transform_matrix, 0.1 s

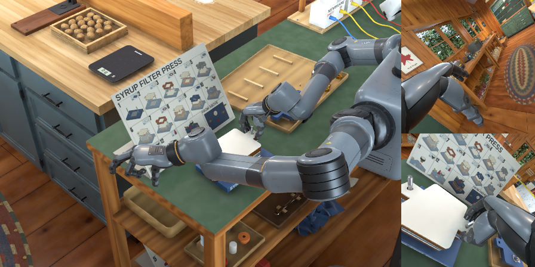R 486 16 97, 0 1 -100, 98 -20 0, 29, tips 16 24 123, 26 69 124, 6 69 124, -13 38 59. L 547 504 268, 37 24 -89, -77 -46 -45, 96, tips 17 11 122, 29 -103 124, 6 -104 125, -13 -41 67. Base. Camera -220 1238 1294, 46 -61 -65, -81 -58 -3
right matrix: 0.203 0.979 0.005 0.486 0.979 -0.203 0.015 0.016 0.015 0.002 -1.000 0.097; gripper: 0.029; thumb: 0.016 0.024 0.123; index: 0.026 0.069 0.124; middle: 0.006 0.069 0.124; ring: -0.013 0.038 0.059
left matrix: 0.517 -0.770 0.375 0.547 -0.856 -0.456 0.243 0.504 -0.016 -0.447 -0.895 0.268; gripper: 0.096; thumb: 0.017 0.011 0.122; index: 0.029 -0.103 0.124; middle: 0.006 -0.104 0.125; ring: -0.013 -0.041 0.067
base: 0.000 0.000 0.000

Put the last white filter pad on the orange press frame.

right matrix: 0.203 0.979 0.005 0.486 0.979 -0.203 0.015 0.016 0.016 0.002 -1.000 0.102; gripper: 0.030; thumb: 0.016 0.022 0.123; index: 0.025 0.070 0.124; middle: 0.006 0.070 0.124; ring: -0.013 0.037 0.059
left matrix: 0.489 -0.797 0.355 0.551 -0.872 -0.436 0.221 0.472 -0.021 -0.418 -0.908 0.266; gripper: 0.077; thumb: 0.017 -0.002 0.124; index: 0.028 -0.091 0.125; middle: 0.006 -0.092 0.125
